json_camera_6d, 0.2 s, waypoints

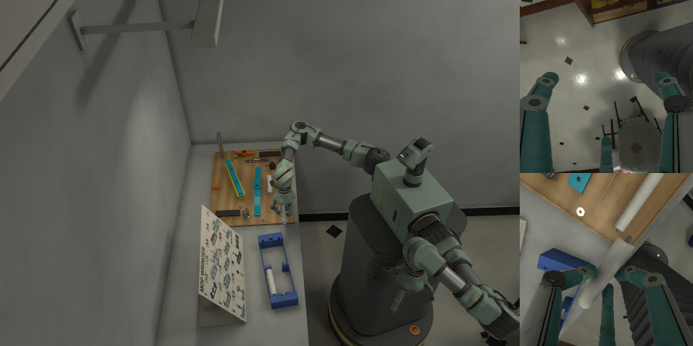R 113 176 1924, 6 71 71, 99 -10 2, 26, tips 0 -25 147, 15 12 145, -15 11 145. L 480 399 1394, 6 70 71, -31 -66 68, 142, tips 0 82 147, 71 -41 147, -71 -41 147. Base. Camera 1624, -6 -70 -71
{"right": {"position": [0.113, 0.176, 1.924], "rotation": [-0.086, -0.701, 0.708, 0.995, -0.101, 0.020], "gripper": 0.026, "thumb": [0.000, -0.025, 0.147], "index": [0.015, 0.012, 0.145], "middle": [-0.015, 0.011, 0.145]}, "left": {"position": [0.480, 0.399, 1.394], "rotation": [-0.949, 0.260, -0.179, -0.310, -0.662, 0.682], "gripper": 0.142, "thumb": [0.000, 0.082, 0.147], "index": [0.071, -0.041, 0.147], "middle": [-0.071, -0.041, 0.147]}, "base": [0.000, 0.000, 0.000]}

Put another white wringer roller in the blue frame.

{"right": {"position": [0.116, 0.229, 1.872], "rotation": [-0.111, -0.690, 0.715, 0.992, -0.121, 0.037], "gripper": 0.010, "thumb": [0.000, -0.015, 0.143], "index": [0.009, 0.005, 0.141], "middle": [-0.009, 0.005, 0.141]}, "left": {"position": [0.480, 0.399, 1.394], "rotation": [-0.949, 0.259, -0.180, -0.310, -0.662, 0.682], "gripper": 0.142, "thumb": [0.000, 0.082, 0.147], "index": [0.071, -0.041, 0.147], "middle": [-0.071, -0.041, 0.147]}, "base": [0.000, 0.000, 0.000]}
